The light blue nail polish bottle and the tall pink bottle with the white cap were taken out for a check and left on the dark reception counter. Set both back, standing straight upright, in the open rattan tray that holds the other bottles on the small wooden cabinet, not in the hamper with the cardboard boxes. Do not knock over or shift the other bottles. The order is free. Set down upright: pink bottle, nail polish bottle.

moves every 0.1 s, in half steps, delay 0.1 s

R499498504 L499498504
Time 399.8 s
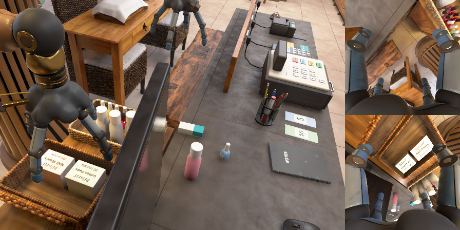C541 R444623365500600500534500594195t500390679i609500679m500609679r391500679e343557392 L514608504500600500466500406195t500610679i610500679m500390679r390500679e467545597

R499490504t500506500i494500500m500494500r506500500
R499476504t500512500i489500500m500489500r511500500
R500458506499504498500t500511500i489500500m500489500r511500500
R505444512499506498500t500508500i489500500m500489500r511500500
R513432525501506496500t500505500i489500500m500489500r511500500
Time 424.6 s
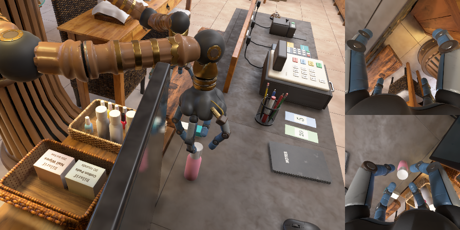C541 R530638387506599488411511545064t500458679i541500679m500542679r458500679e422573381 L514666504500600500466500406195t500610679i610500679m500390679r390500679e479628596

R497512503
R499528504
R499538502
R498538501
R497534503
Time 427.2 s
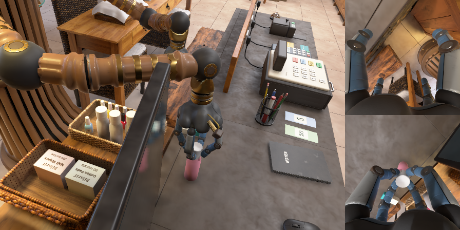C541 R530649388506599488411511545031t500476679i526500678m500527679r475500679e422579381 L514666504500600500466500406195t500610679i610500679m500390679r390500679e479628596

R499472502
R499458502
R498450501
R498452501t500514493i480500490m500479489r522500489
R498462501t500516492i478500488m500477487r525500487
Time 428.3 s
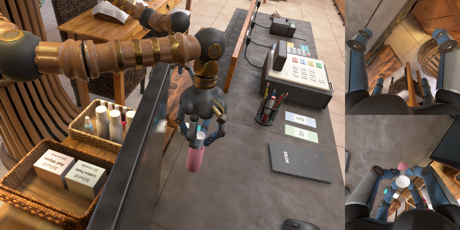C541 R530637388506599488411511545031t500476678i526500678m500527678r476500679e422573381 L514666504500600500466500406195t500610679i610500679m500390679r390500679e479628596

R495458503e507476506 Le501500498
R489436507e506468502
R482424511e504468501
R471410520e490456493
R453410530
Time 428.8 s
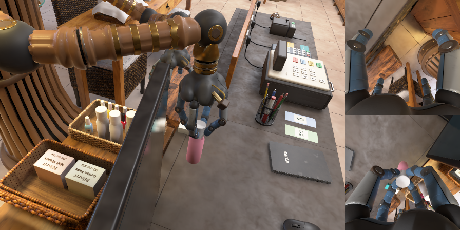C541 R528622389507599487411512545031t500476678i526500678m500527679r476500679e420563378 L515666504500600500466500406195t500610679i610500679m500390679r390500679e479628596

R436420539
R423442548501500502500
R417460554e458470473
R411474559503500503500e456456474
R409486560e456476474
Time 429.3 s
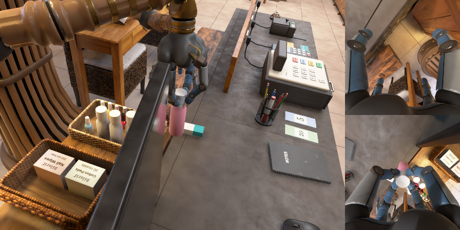C541 R509606401507599487412512545031t500476678i526500678m500527678r476500679e407554370 L514666504500600500466500406195t500610679i610500679m500390679r390500679e479628596

R407494560e460474480
R407498560e459460484
R406498562t500517491m498474485r526499485e463472485
R406498562503500503500e471490487
R406498562e476500489
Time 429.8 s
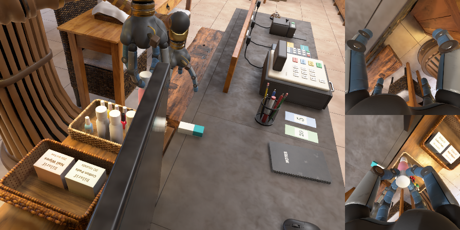C541 R484604418507599488412512545031t500476678i526500678m500527678r476500679e395546364 L514666504500600500466500406195t500610679i610500679m500390679r390500679e479628596

R406498562e478500489
R406498562503500503500e481498492
R406500562e485494495
R409508560e490498497
R414524558e497510497
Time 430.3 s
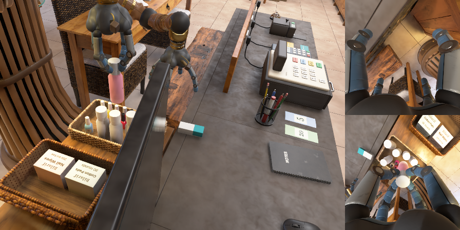C541 R458605434507599488411511545031t500476678i526500678m500527678r475500679e388544362 L514666504500600500466500406195t500610679i610500679m500390679r390500679e479628596

R424548552e503520497
R443574537
R463592525
R481600513e512562495
R492598506e509562497
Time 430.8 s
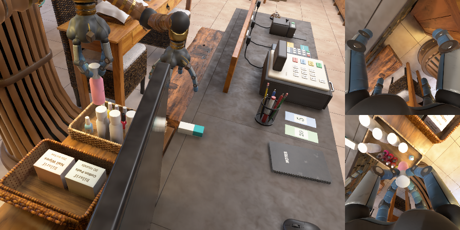C541 R443624444506599489411510545031t500476678i526500678m500527678r475500679e390555360 L514666504500600500466500406195t500610679i610500679m500390679r390500679e479628596

R497586503e507554498
R497570503
R498550501
R498534501500500500500
R498526501
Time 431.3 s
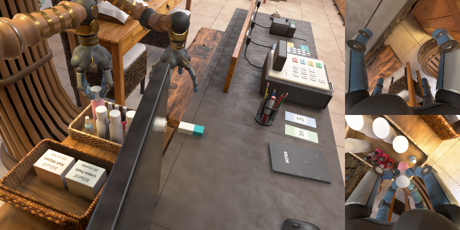C541 R443644444505599489411509545031t500476678i526500678m500527678r475500679e391566360 L514666504500600500466500406195t500610679i610500679m500390679r390500679e479628596

R499520502
R499510502
hold
hold
hold
hold
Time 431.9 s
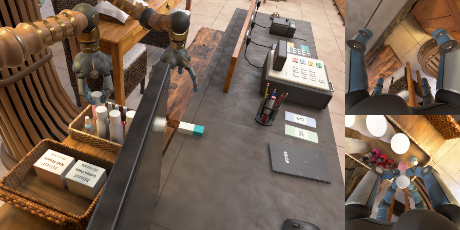C541 R443648444505599489411509545032t500476679i526500678m500527679r475500679e391568360 L514666504500600500466500406195t500610679i610500679m500390679r390500679e479629596

R498498501t500509496i487500494m500486493r514500493
Rt500499500i499500500m500499500r501500500
Ri501500500m500501500r499500500
Rt500499500i501500500m500501500r499500500
Rt500499499i502500499m500502499r499500499
Rt500498499i502500499m500502499r498500499
Rt500490499i509500499m500508499r490500499
Rt500491500i508500500m500508500r491500500
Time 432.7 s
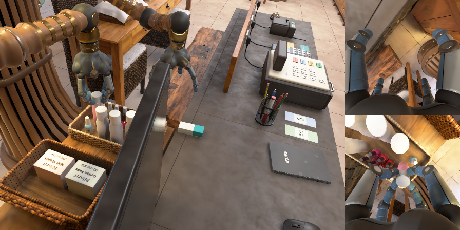C541 R443648444505599489411509545046t500468678i533500678m500533678r468500678e391568360 L514666504500600500466500406195t500610679i610500679m500390679r390500679e479628596

Rt500494501i505500501m500505501
Rm500501501r498500500
R499492502
R499480502
R498468501
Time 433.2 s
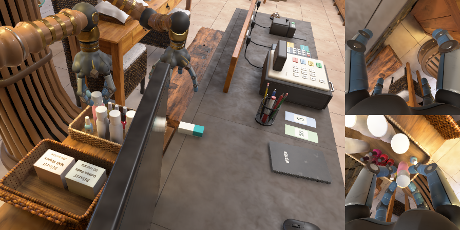C541 R443646444505599489411509545052t500465679i536500679m500536679r464500679e391567360 L514666504500600500466500406195t500610679i610500679m500390679r390500679e479629596

R498456501
R502442501t500494500i505500500m500505500r495500500
R507430498t500489500i511500500m500511500r489500500e501454504
R518432495t500487500i513500500m500513500r487500500
R532446491i510500500
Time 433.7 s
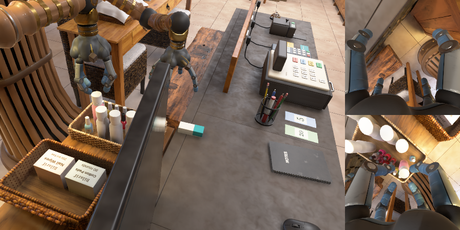C541 R445630443505599489411510545071t500454679i544500679m500545679r456500678e390557360 L514666504500600500466500406195t500610679i610500679m500390679r390500679e479628596

R539464489
R535480488
R521490492
hold
hold
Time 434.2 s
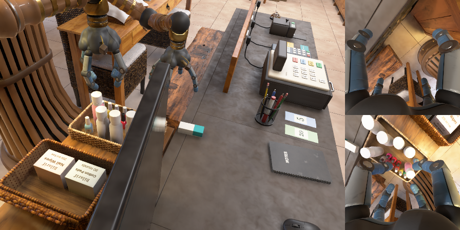C541 R452625441505599489411509545080t500450679i550500679m500549679r451500679e392555361 L514666504500600500466500406195t500610679i610500679m500390679r390500679e479628596

hold
hold
hold
hold
hold
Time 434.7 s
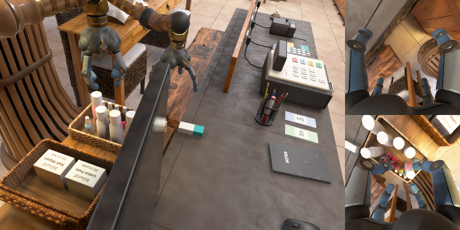C541 R452625441505599489411509545080t500450679i550500679m500549679r451500679e392555361 L514666504500600500466500406195t500610679i610500679m500390679r390500679e479628596

hold
hold
hold
hold
hold
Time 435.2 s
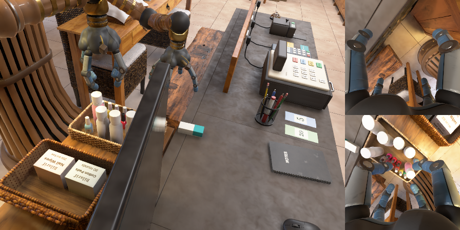C541 R452625441505599489411509545080t500450679i550500679m500549679r451500679e392555361 L514666504500600500466500406195t500610679i610500679m500390679r390500679e479628596

done
